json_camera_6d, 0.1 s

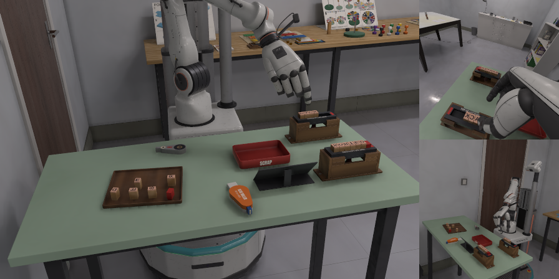R 301 -141 1253, 42 77 48, 15 46 -87, 25, tips 22 34 177, 22 100 178, 9 61 104, -14 58 90, -31 56 81. Camera 610, -5 -89 -45
{"arm": {"position": [0.301, -0.141, 1.253], "rotation": [0.894, -0.442, -0.077, 0.152, 0.461, -0.874], "gripper": 0.025, "thumb": [0.022, 0.034, 0.177], "index": [0.022, 0.100, 0.178], "middle": [0.009, 0.061, 0.104], "ring": [-0.014, 0.058, 0.090], "little": [-0.031, 0.056, 0.081]}}

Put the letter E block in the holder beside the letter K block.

{"arm": {"position": [0.259, -0.135, 1.235], "rotation": [0.905, -0.420, -0.070, 0.152, 0.472, -0.868], "gripper": 0.025, "thumb": [0.022, 0.033, 0.177], "index": [0.022, 0.099, 0.178], "middle": [0.009, 0.061, 0.106], "ring": [-0.014, 0.058, 0.092], "little": [-0.030, 0.056, 0.083]}}
